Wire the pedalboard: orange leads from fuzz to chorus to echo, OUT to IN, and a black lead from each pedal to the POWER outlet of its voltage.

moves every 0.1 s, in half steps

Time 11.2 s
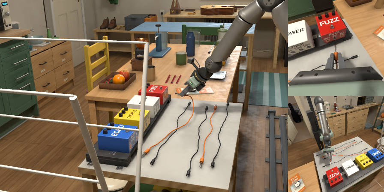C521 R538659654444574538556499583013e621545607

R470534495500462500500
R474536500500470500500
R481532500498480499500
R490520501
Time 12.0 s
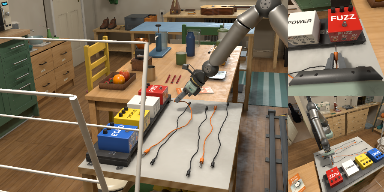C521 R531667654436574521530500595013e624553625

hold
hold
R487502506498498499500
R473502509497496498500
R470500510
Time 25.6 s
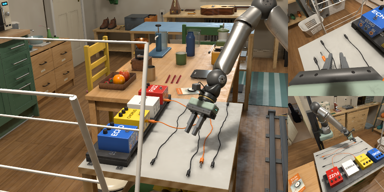C521 R538657546454573450426500567023e617553618

R551508430501448498500
R539514449499452497500e472568556
R525520471498458499500e472574553
R514524485500464500500e473576547
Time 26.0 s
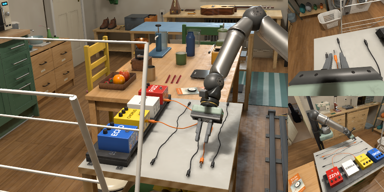C521 R545661537474574437407500538023e611567629

R506522494500474500500e479562534
R504516498500482500500
hold
hold
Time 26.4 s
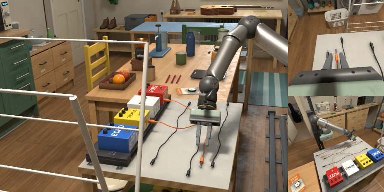C521 R546664536481574435404500527023e608576634

hold
hold
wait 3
R499520497
R497542493501498498500
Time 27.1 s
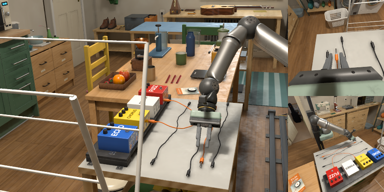C521 R546667536482574435404500527023e607577634

R498552492
R500550493
R500542496
R498532499
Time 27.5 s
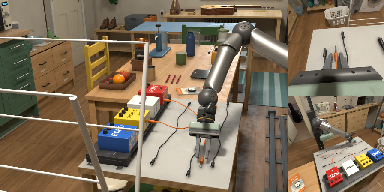C521 R545677535483574435404500526023e602583632

R500518500
R500508500
hold
hold
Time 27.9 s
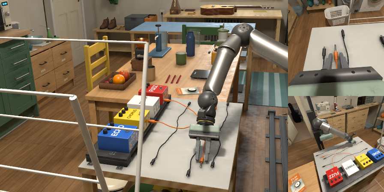C521 R545679535483574435404500526023e601584632

R500500500500500500477
hold
hold
hold
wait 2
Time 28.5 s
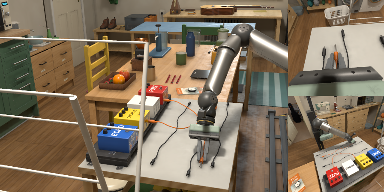C521 R545679535483574435404500526013e601584632

R500474500500508500500
R497448501500518500500
R491428504500528500500
R481422507500536500500
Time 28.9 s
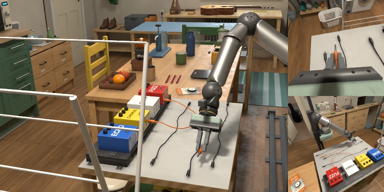C521 R544669535474574438408500539013e606572628

R469438511500542500500
R454464516500548500500
R443486523500552500500
R441494527500554500500
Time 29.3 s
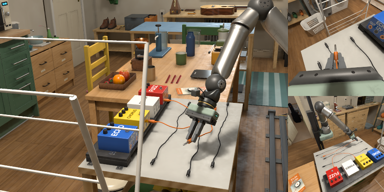C521 R535660539455574451427501568013e611553610

R440498529500554500500
R440498529502552501500
R443498528502552501500
R443498528503554499500
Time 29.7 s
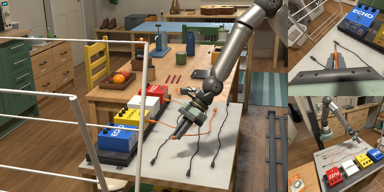C521 R521659546438574475464501593013e610546585

R446498530503552499500
R450498528502550501500
R451504529503550499500
R451510526503548499500
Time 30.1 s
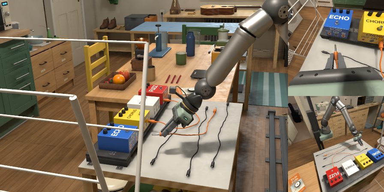C521 R509659552433574501502501600013e610547558

R454522521502542501500
R461534518502536501500
R471536513503528499500
R481532507503520499500
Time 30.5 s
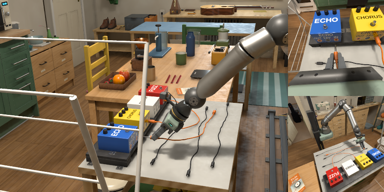C521 R501665555435574518527500596013e607560534

R491522506
R498510503500502500500
hold
hold
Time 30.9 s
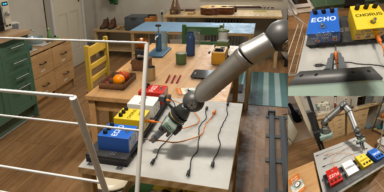C521 R501667556436574519529500596013e606564530

hold
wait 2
R485500505501502498500
R470500510499504497500
R471502508
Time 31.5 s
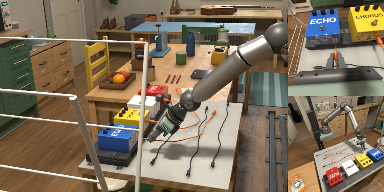C521 R497667557437575520530500595013e604567529

R478500510
R481500507
R482500506
R483500504
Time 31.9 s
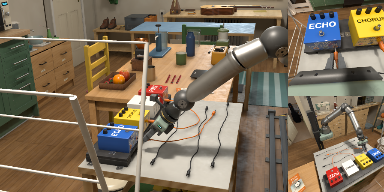C521 R493667558437575520531500595013e601569531

R483500504
R481500507
R481500507
R479500508
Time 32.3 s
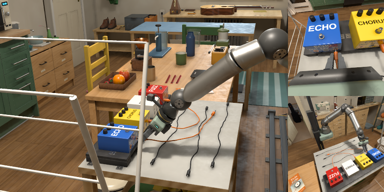C521 R491667559438575520531500595013e600571531

R473500509
R470500510
R470500510
Re490516496
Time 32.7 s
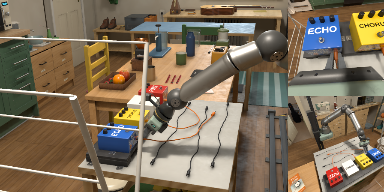C521 R488667560438576520531500595013e598573532

hold
hold
hold
R490500505
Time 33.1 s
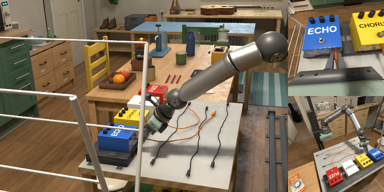C521 R488667560438576520531500595013e598573531

R497500501
R499498502
R499498502501500503510
hold
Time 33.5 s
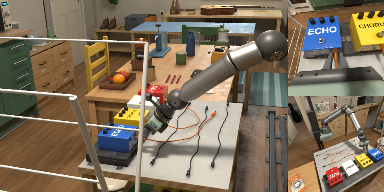C521 R488667560437575520530500595023e598572531

R502500501
hold
hold
hold
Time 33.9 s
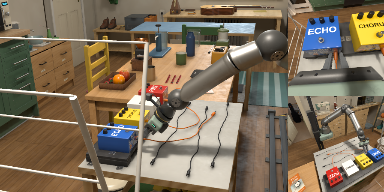C521 R488667560437575520530500595023e598572531

R511476497500506500500
R528454501500514500500
R554454527500528500500
R575468561501540498500
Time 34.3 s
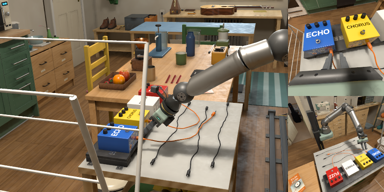C521 R497659564441575529545500589023e605570524

R587482583501546498500
R592496595500550500500
R594502599500552500500
R596502600501552498500
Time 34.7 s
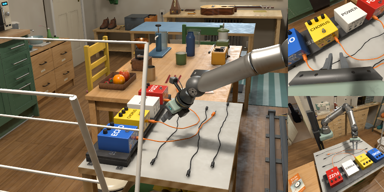C521 R517657584456575549574501567023e612573514

R596502600501550498500
R597502598501550498500e499538476
R598502596501552498500
R596502595500552500500
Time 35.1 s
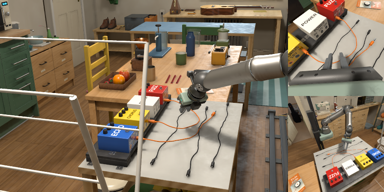C521 R538657605477575562594500534023e612580509

R598502596500552500500
R599502595501550498500
R597502591501550498500
R596502588501550498500
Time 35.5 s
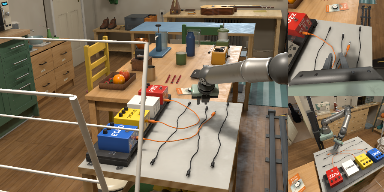C521 R557658623499575566600500501023e605586513

R583506575500550500500e449542532
R567512558500550500500
R541520533501544498500
R519524512501538498500
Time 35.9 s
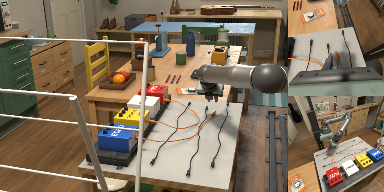C521 R572661636525575561592500462023e594596519

R506520501500528500500
R503514499500518500500
R501508498500510500500
hold
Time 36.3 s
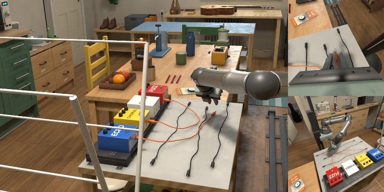C521 R573664636533575557587500451023e591602522

hold
R501500498
hold
R500500500
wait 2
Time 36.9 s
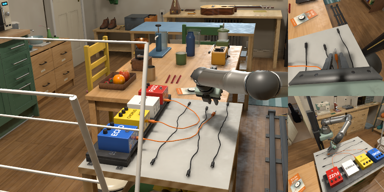C521 R573664636533575557587500451023e591602522

R501520506500494500500
R504540509500490500500
R505550510500490500500
R504550509499492502500
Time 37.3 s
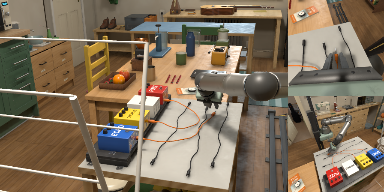C521 R574671638529575559590500456023e590603523

R501544506499494502500
R502532501500498500500
R500520500
hold
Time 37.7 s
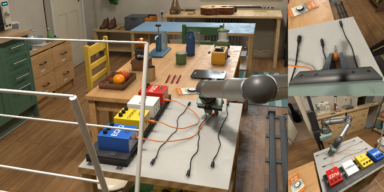C521 R574678639528575560591500458023e589606524

R500502500
R498500499500500500477
hold
R500500500
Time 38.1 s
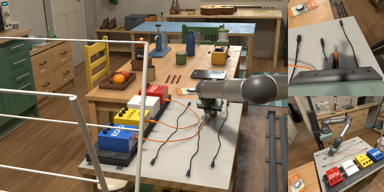C521 R574679639528575559591500458013e589606524

hold
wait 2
R500472500500490500500e510482492
R496444500500480500500
R488424493500470500500
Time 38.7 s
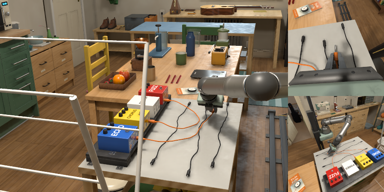C521 R573673638523576561593500465013e591601522

R474420481500460500500
R452440456500452500500
R430468435500448500500
R418486420500446500500
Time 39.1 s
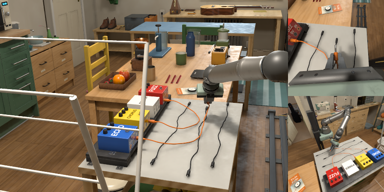C521 R563660630501576565600500499013e602584516

R415494414500444500500
R412498410500444500500
R411500409500446500500
R412498410499446502500
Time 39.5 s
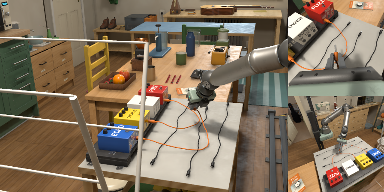C521 R544659610474576560592499540013e612573514

R413496408499444502500
R413498408500444500500
R415500409500446500500
R418502412499446502500
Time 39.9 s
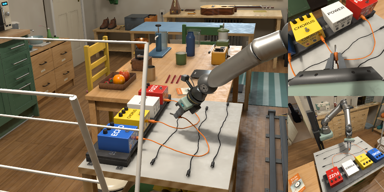C521 R527659592454576547571499571013e614561523

R424508422497448501500
R436522448498454499500
R450534474500462500500
R468532492499472502500
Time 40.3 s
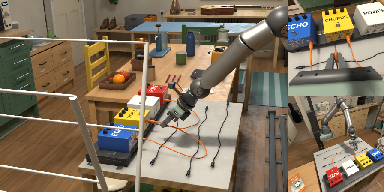C521 R510663577439575525538499593013e607555543

R479526499497480501500
R491516504
R498508503
hold
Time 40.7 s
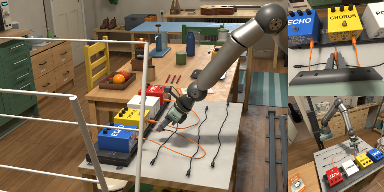C521 R508666577437575519529500596013e603554553

hold
hold
hold
hold
R484502507501500498500
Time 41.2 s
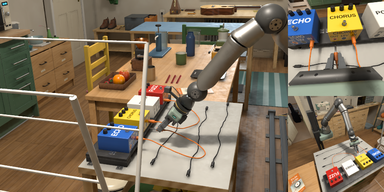C521 R507667578437576519530500596013e603555553

R469504511499500497500
R468502510
R474498507
R480500506
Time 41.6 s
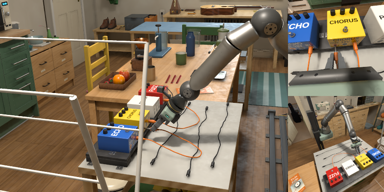C521 R501667580438576519530500596013e600558554

R482500506
R484500507
R484500507
R481500507
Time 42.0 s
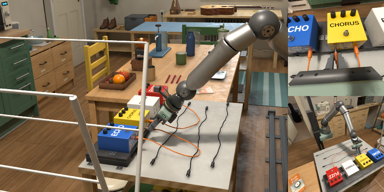C521 R498667580439577519529500596013e598560554

R479500508
R480498506
R473498509
R470500510
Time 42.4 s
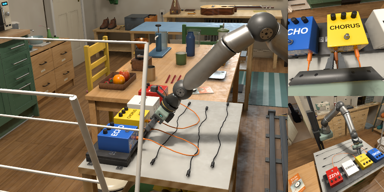C521 R495667581440577519530500596013e597561554

R470500510
hold
hold
R491500504
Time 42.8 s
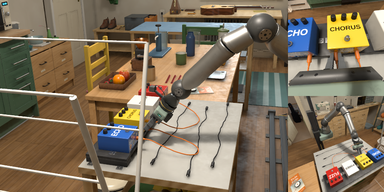C521 R494667581440578519530500596013e596562554

R499500502
R500500500
R502498501501500503510
hold
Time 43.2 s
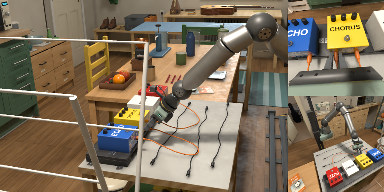C521 R494667582438577519530500596023e596562555

hold
hold
hold
hold
R510476495500494500500
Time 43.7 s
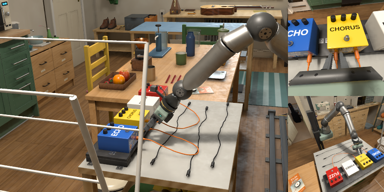C521 R495666581438576518529500596023e596561555

R520456487500488500500
R521456470500474500500
R515470450502458501500
R508482439501450503500
